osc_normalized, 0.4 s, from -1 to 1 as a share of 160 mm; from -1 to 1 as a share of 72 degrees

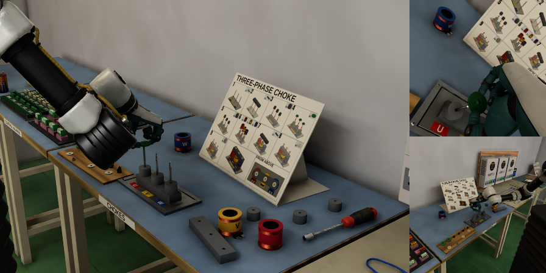R 346 -471 113, 0 0 -100, 51 -86 0, 16, tips 17 25 106, 18 67 108, 6 44 66, -10 42 59, -22 41 54. Base. Camera -1042 -489 663, 93 -10 -35, -11 -99 -1

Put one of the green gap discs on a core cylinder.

[0.007, 0.015, -0.045, 0.000, 0.000, 0.000, 0.75, 0.008, 0.004, -0.001, 0.000, 0.000, 0.000, 0.000, 0.000, 0.000, 0.000, 0.000, 0.000, 0.000, 0.000, 0.000, 0.000, 0.000, 0.000]
